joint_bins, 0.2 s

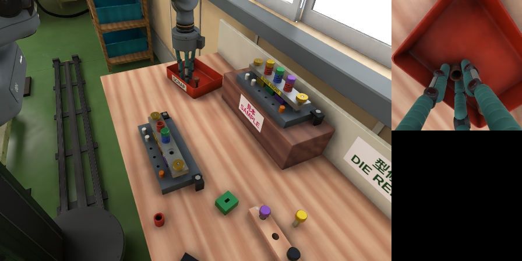R joints -39 22 77 56 -14 55 79, 647 238 27, 0 1 -100, 97 22 1, 26. Torso joints 865. Base. Camera 336 -571 580, 28 65 -70, 92 -39 1

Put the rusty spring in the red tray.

128 128 128 128 128 128 128 83 128 128 128 128
